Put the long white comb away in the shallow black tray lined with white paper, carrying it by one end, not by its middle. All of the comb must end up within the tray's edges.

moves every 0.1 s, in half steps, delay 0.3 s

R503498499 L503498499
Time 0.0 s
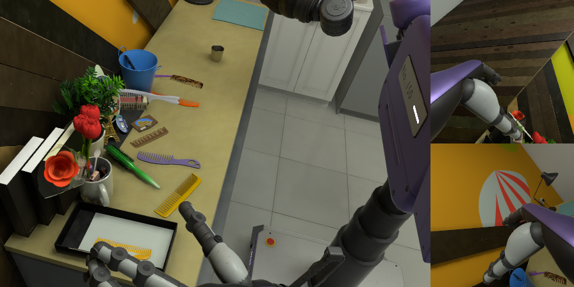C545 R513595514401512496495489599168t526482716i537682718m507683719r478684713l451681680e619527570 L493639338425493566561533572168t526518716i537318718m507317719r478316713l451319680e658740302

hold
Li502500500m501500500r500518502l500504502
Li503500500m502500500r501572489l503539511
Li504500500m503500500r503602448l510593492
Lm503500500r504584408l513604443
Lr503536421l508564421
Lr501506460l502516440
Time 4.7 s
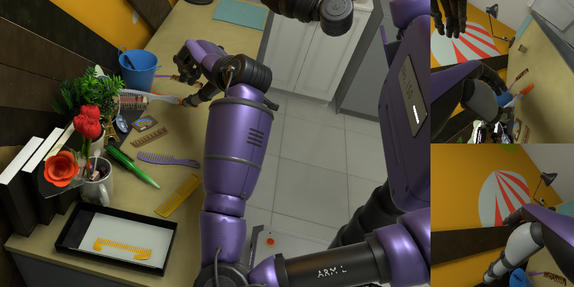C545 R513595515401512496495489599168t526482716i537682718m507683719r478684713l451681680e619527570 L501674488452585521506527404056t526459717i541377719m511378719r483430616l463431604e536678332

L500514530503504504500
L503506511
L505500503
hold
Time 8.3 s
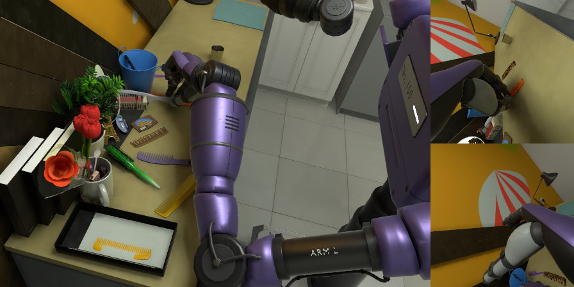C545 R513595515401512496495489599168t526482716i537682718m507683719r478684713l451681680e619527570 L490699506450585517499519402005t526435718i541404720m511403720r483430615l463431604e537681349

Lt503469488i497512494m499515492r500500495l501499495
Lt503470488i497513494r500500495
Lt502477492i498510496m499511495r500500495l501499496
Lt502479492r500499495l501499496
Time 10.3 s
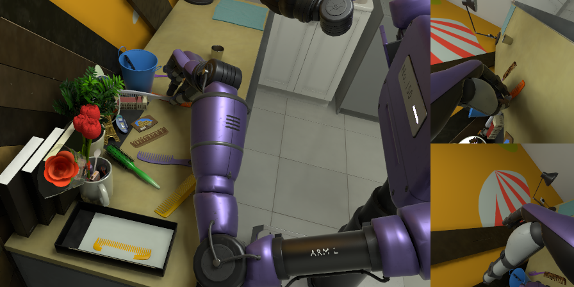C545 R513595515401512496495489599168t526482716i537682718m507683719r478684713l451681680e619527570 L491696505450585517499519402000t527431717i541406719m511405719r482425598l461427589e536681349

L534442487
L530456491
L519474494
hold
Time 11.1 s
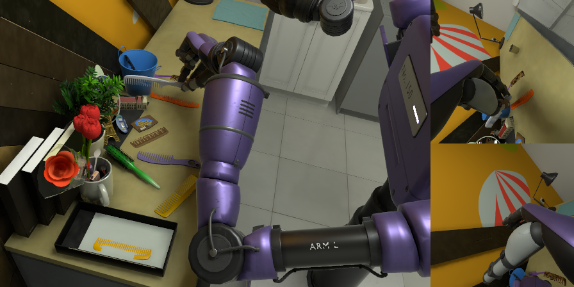C545 R513595515401512496495489599168t526482716i537682718m507683719r478684713l451681680e619527570 L500679503450585517500519402000t526432717i541406719m510406719r483425598l461427589e533673350

L505498498l501500500
L515494490
L526486478
L542478457497502501500t502477492m499511495
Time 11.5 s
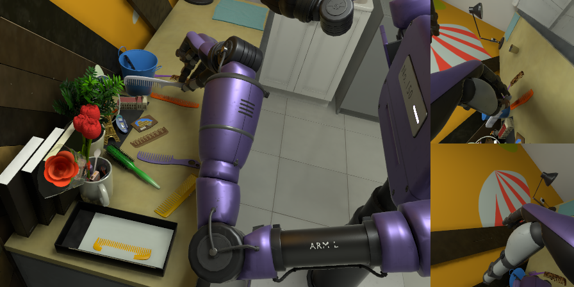C545 R513595515401512496495489599168t526482716i537682718m507683719r478684713l451681680e619527570 L500680503450585517499519402000t527432717i541406719m511405719r482424597l461426588e533673350

L552474437494502499500t503473490i497513495m499512494
L555472420494502499500t503470488i497514494m498514493
L550472409492504498500t503469488i496515494m498515493
L538478400488504498500
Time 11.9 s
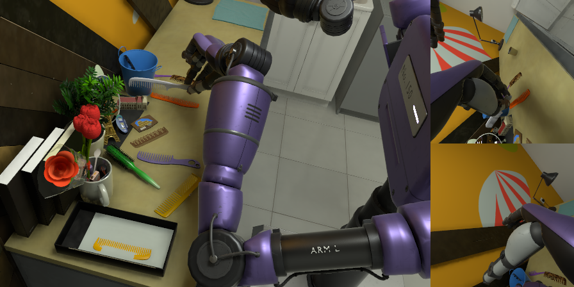C545 R513595515401512496495489599168t526482716i537682718m507683719r478684713l451681680e619527570 L506677496450585517498518402000t527432717i541406719m511405719r482424597l461427589e533673347

L525482395486504497500
L519486394485504494500
L514486391485504494500
L512486390487502495500
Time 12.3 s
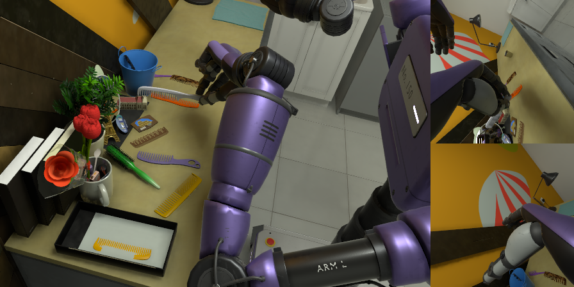C545 R513595515401512496494489599168t526482716i537682718m507683719r478684713l451681680e619527570 L516671476449585516495515401000t526432717i540406719m510406719r482424597l461427589e533671332

L510488389487502495500
L506490389486502497500
L498492390486502497500
L497494389486502497500
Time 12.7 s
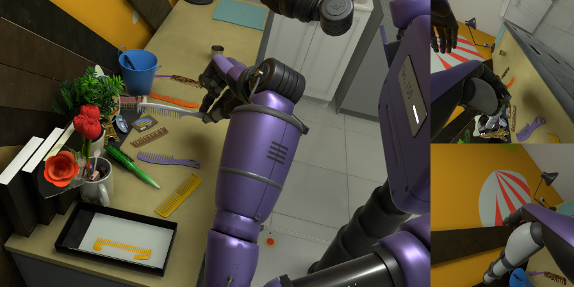C545 R513595515401512496494489599168t526482716i537682718m507683719r478684713l451681680e619527570 L519669453451586512492510401000t526432717i540406719m510406719r482424597l461427589e535667313

L492494389487502495500
L488496389487502495500
L485498389487502495500
L482500390488502498500
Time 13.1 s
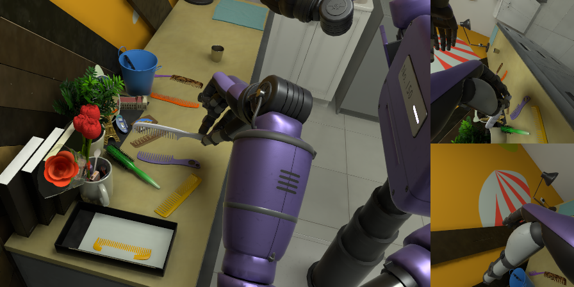C545 R513595515401512496494489599168t526482716i537682718m507683719r478684713l451681680e619527570 L519668429451587509488503401000t526432717i540406719m510406719r482424597l461427589e543663291

L481500389488500498500
L482500387488500498500
L479500388489500496500
L474508393489502496500
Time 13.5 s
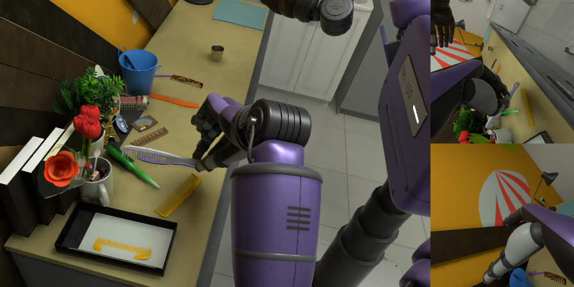C545 R513595515401512496494489599168t526482716i537682718m507683719r478684713l451681680e619527570 L516668406452588505484497401000t526432717i540406719m510406719r482424597l461427589e555658270

L467518398489500496500
L458532414489500499500
L451544430
L451554453492498498500
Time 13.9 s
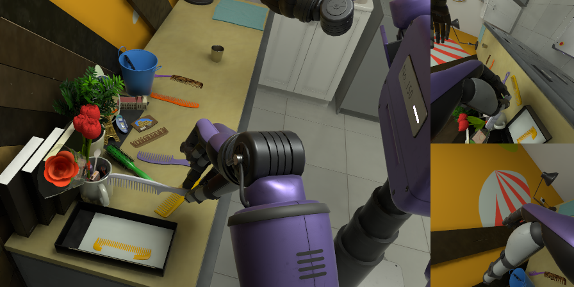C545 R513595515401512496494489599168t526482716i537682718m507683719r478684713l451681680e619527570 L511669383453588502481492402000t526432717i540406719m510406719r482424597l461427589e571652252

L450554471
L459544482e481522517
L473530490
L489512496
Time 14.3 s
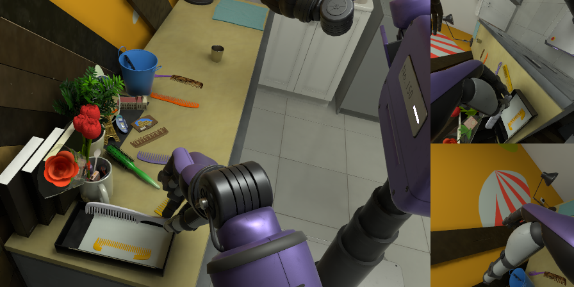C545 R513595514401512496494489599168t526482716i537682718m507683719r478684713l451681680e619527570 L501679370454589500480489403000t526432717i540406719m510406719r482424597l461427589e581651244

hold
L503498499
Lt502475491i498512496m500511495l501500500
Lt501479493i499510497m500509496
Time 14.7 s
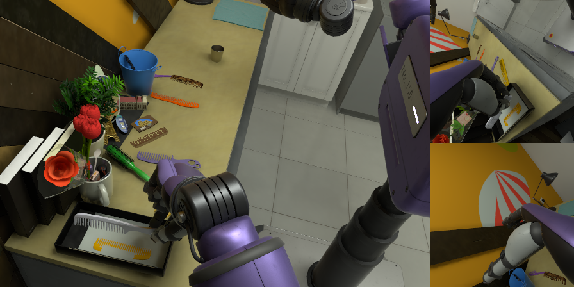C545 R513595515401512496495489599168t526482716i537682718m507683719r478684713l451681680e619528570 L495685368455589498481488403000t526432717i540406719m510406719r482424597l461427589e581652245

hold
L500504500i498510496
L495516502499502502500
L489528503
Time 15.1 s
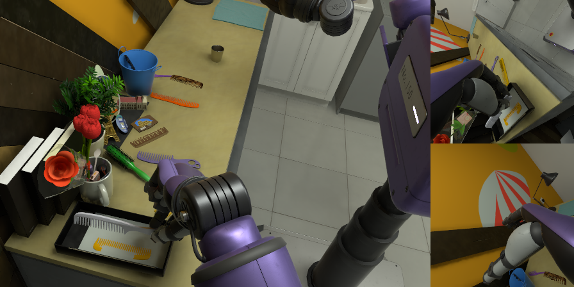C545 R513595515401512496495489599168t526482716i537682718m507683719r478684713l451681680e619528570 L495685368454589497481487403000t526432717i541406719m511406719r482424597l461427589e581652245

L486532504500502500500
L490530501500502500500m499510495
L496526500t502475491i498511496m499511494
L497522501t502471489i497512495m499513493
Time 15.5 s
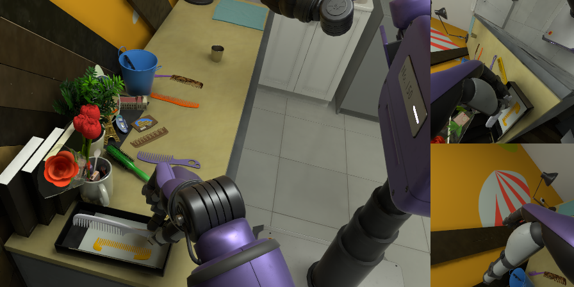C545 R513595515401512496495489599168t526482716i537682718m507683719r478684713l451681680e619528570 L493689369454589497480487403000t526432717i541406719m511406719r482424597l461427589e581654246

L497518501t502468487i497514494m499514492
L500512500t502474490i497511495m499511494
Lt501479492i498509496m499509495
Lt501479493
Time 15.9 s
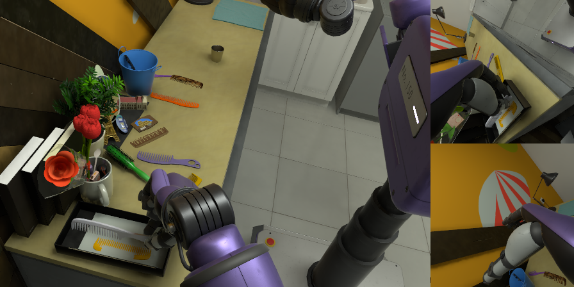C545 R513595515401512496495489599168t526482716i537682718m507683719r478684713l451681680e619528570 L492695369454589498479487403000t526432717i541406719m511406719r482424597l461427589e581656246

L503498499
hold
hold
L501496498t501484495i498508498m500508497
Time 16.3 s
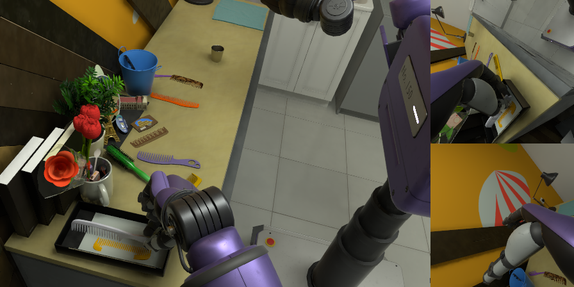C545 R513595515401512496495489599168t526482716i537682718m507683719r478684713l451681680e619528570 L492696369454589498479487403000t526432717i541406719m511405718r482424597l461427589e581657246

L503494499t500495498i499503499m500503499l501500500
L503494499t500501500i500499500m500499500l500500501
L503494499t500502500i500498500m500498500l500500501
L504484497t500502500i500496500m500496500l501500500
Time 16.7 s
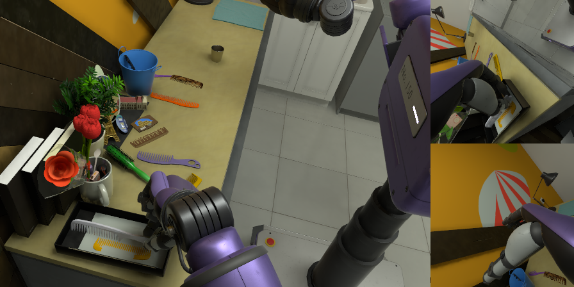C545 R513595515401512496495489599168t526482716i537682718m507683719r478684713l451681680e619528570 L491696369454589498479487403001t526432717i541405719m511405719r482424597l461427589e581657246

L505472498t500503500i500496500m500496500l501500500
L510456499
L517446498499500502500t500504500i500496500m500496500r501504505l502503504
L525440496500500504500t500511500i500488500m500488500r501506508l502505507
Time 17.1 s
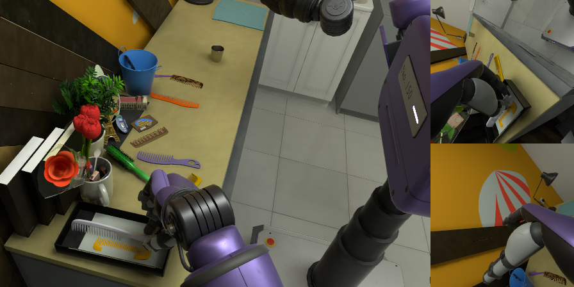C545 R513595515401512496495489599168t526482716i537682718m507683719r478684713l451681680e619528570 L492694369454589498479487403007t526435717i541402719m511402719r482424597l461426589e581656246

L533438493502500505500t500515500i500485500m500485500r501501509l500502506
L548434492501500510500r500501505l500501504
L558434490500500512500r500501503l500500503
L559442491500500512500r499501503l501500503
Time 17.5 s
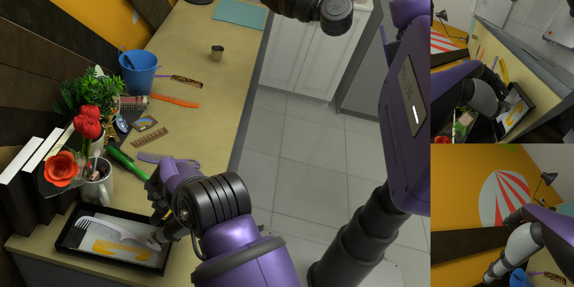C545 R513595515401512496495489599168t526482716i537682718m507683719r478684713l451681680e619528570 L495683369452587498480486403025t526443717i541393719m511392719r483429604l462431594e581653245

L550450491502500508500r500500504l501500503
L536464492502502505500r500500504l501500503
L522476494501502503500r500500504l501500503
L511490497r500500504l501500503
